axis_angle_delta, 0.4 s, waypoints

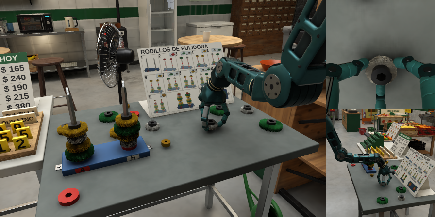R 480 -204 22, 0 0 -100, -96 27 0, 50, tips 0 -32 153, 29 17 153, -29 17 153. Base. Camera 20 446 452, 68 -60 -42, -67 -74 -2

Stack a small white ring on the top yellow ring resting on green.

position: 0.7 2.4 7.2; rotation: -0.01 -0.01 1.00 7.2; gripper: 3.5; thumb: 0.0 1.6 -0.6; index: -2.0 -1.2 -1.0; middle: 2.1 -1.3 -1.0
base: 0.0 0.0 0.0
